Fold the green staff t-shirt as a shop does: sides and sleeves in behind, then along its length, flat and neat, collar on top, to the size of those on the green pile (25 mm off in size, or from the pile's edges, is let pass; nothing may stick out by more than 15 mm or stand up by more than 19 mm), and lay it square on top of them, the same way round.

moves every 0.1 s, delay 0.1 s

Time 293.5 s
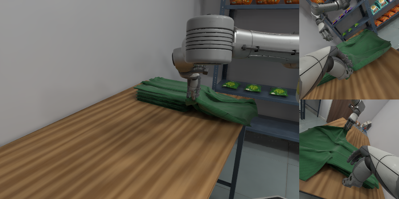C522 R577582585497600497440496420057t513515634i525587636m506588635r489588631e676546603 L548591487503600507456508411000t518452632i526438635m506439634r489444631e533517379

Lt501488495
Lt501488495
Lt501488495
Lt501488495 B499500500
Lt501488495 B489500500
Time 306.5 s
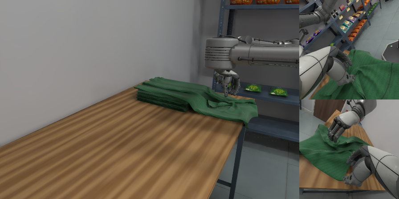C522 R609597574497600497422496437042t514522634i525579635m506580635r489581632e715553586 L601599528503600502413504450031t515473634i525426635m507425635r489425631e558533435

L496491496500496500500
hold
hold
hold
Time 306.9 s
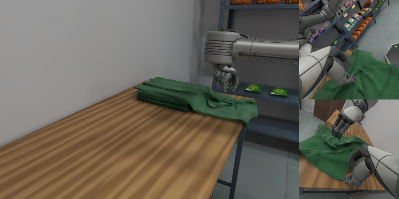C522 R609597574497600497422496438042t514522634i525579635m506580635r489581632e715553586 L600596527503600502417504445031t515473634i525426635m507425635r489425631e556528431

hold
L498499497500498500500
L496498496500496500500
L493497493500493500500
L491496491500491500500
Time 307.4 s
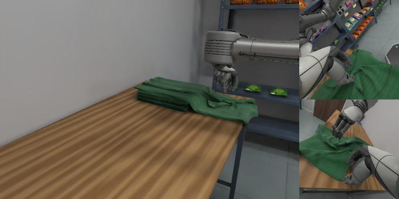C522 R609597574497600497422496437042t514522634i525579635m506580635r489581632e715553586 L599596526503600502418504443031t515473634i525426635m507425635r489425631e555528430

L488495489500489500500
L487495488501487500500
L487495488501487500500
L487495488500487500500
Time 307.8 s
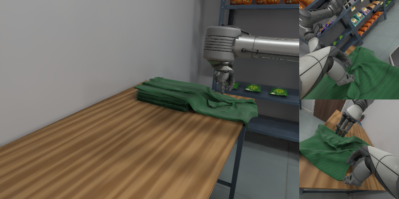C522 R609597574497600497422496437042t514522634i525579635m506580635r489581632e715553586 L594594523503600502428504431031t515473634i525426635m507425635r489425631e553524423

L486495488500487500500
L486495488500487500500e498488485
L486495488500487500500
L486495488500486500500
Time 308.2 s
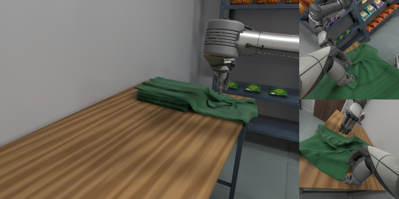C522 R609597574497600497422496438042t514522634i525579635m506580635r489581632e715553586 L588592518502600503443504418031t515473634i525426635m507425635r489425631e552519415

L487496488500486500500
L487495488500487500500i500501500m500501500
L487496489500489500500
L489496490501490500500
